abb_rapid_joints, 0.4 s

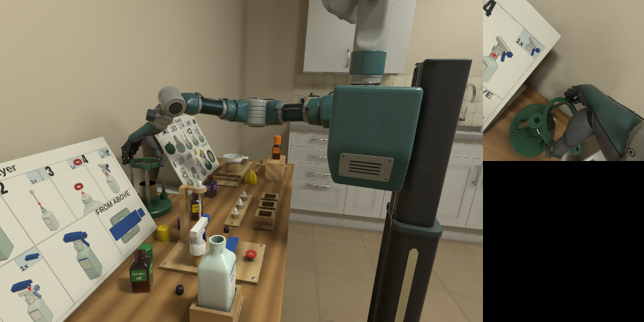R joints 83 16 -77 76 52 -76 47, 676 47 166, 1 -5 -100, 98 21 0, 96, tips 15 -14 121, 21 108 122, 4 112 123, -12 104 122, -28 102 104. Torso joints 651. Base. Camera 73 730 420, 35 -90 -27, -93 -37 3
MoveAbsJ [83.0,15.6,-76.9,76.1,51.6,-75.8,47.2], vmax, fine, tool0;
g_MoveTo 96.0;
Set_thumb [15.1,-14.4,121.4];
Set_index [21.2,107.9,122.4];
Set_middle [3.8,112.4,123.4];
Set_ring [-11.9,104.0,122.3];
Set_little [-27.8,101.7,103.7];
Set_torso [651.2];
Set_base [0.0,0.0,0.0];

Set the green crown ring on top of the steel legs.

MoveAbsJ [82.1,15.8,-77.1,76.2,50.9,-75.1,47.5], vmax, fine, tool0;
g_MoveTo 94.5;
Set_thumb [13.7,-4.3,123.4];
Set_index [17.0,100.8,124.0];
Set_middle [7.8,98.5,125.4];
Set_ring [-12.0,103.8,122.4];
Set_little [-28.0,103.0,103.4];
Set_base [-0.2,0.0,0.0];
